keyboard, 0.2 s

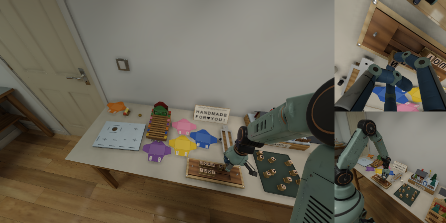R 322 663 277, 1 100 -2, -98 2 19, 27, tips 0 29 102, 14 9 147, -15 10 148. Base. Head 11 44. Camera 737, 0 70 71, 100 0 0

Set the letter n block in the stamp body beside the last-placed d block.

> f5 s1 x15
